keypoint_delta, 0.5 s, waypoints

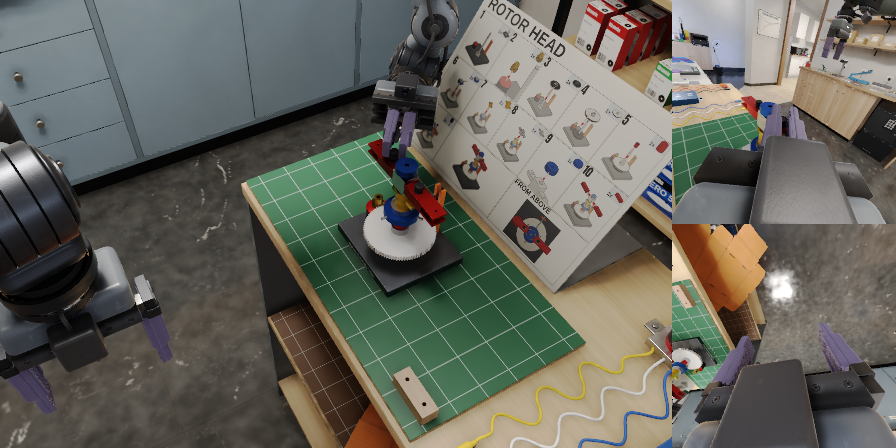R -209 492 263, 0 100 0, -88 0 -48, 94. L 81 575 653, -21 -3 -98, -98 0 21, 11. Base. Camera 1619, 0 75 66, 100 0 0

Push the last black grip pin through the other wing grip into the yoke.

R500500500 L500503500511501497489501502 B500500500
